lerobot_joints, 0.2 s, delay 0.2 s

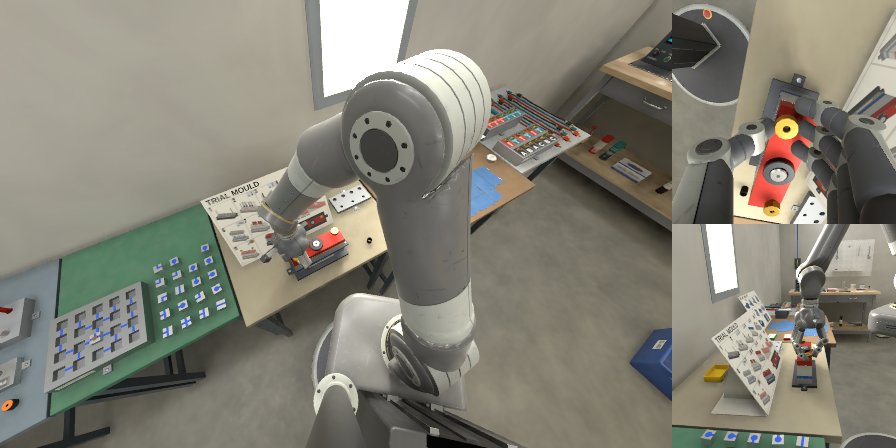R joints -41 23 18 127 -23 36 6, 287 354 140, 0 1 -100, 59 81 0, 25, tips 0 -22 176, 30 21 178, 0 26 179, -30 21 178. Torso joints 865. Base. Camera 7 169 859, 51 9 -85, 17 -99 0
{"j1.pos": -40.8, "j2.pos": 23.4, "j3.pos": 18.2, "j4.pos": 126.9, "j5.pos": -22.5, "j6.pos": 36.2, "j7.pos": 5.7, "grip.pos": 16, "thumb_x.pos": 0.0, "thumb_y.pos": -22.3, "thumb_z.pos": 176.2, "index_x.pos": 30.3, "index_y.pos": 20.5, "index_z.pos": 177.8, "middle_x.pos": 0.0, "middle_y.pos": 25.5, "middle_z.pos": 179.1, "ring_x.pos": -30.3, "ring_y.pos": 20.7, "ring_z.pos": 178.0, "t1.pos": 865.3, "forward.pos": 0.0, "left.pos": 0.0, "turn_left.pos": 0.0}

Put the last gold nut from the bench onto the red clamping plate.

{"j1.pos": -52.5, "j2.pos": 22.7, "j3.pos": 5.9, "j4.pos": 126.6, "j5.pos": -13.7, "j6.pos": 35.8, "j7.pos": 50.3, "grip.pos": 6, "thumb_x.pos": 0.0, "thumb_y.pos": -20.6, "thumb_z.pos": 175.5, "index_x.pos": 30.3, "index_y.pos": 20.3, "index_z.pos": 177.8, "middle_x.pos": 0.0, "middle_y.pos": 20.2, "middle_z.pos": 178.0, "ring_x.pos": -30.3, "ring_y.pos": 20.8, "ring_z.pos": 178.0, "t1.pos": 865.2, "forward.pos": -0.1, "left.pos": 0.0, "turn_left.pos": 0.0}
